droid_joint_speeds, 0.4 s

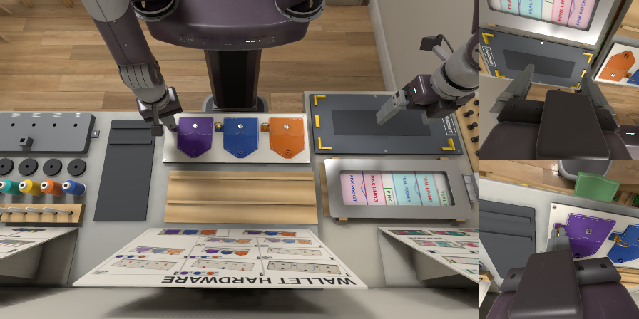R joints -6 17 35 118 0 10 165, 332 -161 50, 0 0 -100, -35 94 0, 3. L joints 35 17 22 96 0 46 -35, 379 411 177, 0 0 -100, 0 -100 0, 94. Torso joints 748. Base. Camera 654 41 682, -32 -1 -95, -1 100 0

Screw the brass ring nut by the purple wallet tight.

[0.00, 0.01, 0.00, 0.00, -0.03, -0.01, 0.04, 0.66, 0.00, 0.00, 0.00, 0.00, 0.00, 0.00, 0.00, 0.00, 0.000, 0.000, 0.000, 0.000]
